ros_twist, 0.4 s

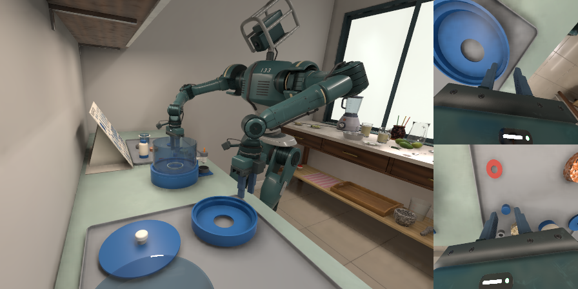R 427 -249 48, 0 0 -100, 9 -100 0, 36. L 476 341 85, 0 0 -100, -100 -8 0, 36. Base. Camera 920 743 407, -59 -75 -28, -79 60 6

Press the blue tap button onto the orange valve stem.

right_twist: {linear: {x: -0.005, y: 0.000, z: -0.062}, angular: {x: 0.00, y: 0.00, z: 0.00}}
right_gripper: {position: 0.036}
left_twist: {linear: {x: 0.000, y: 0.000, z: 0.000}, angular: {x: 0.00, y: 0.00, z: 0.00}}
left_gripper: {position: 0.036}
cmd_vel: {linear: {x: 0.000, y: 0.000}, angular: {z: 0.000}}
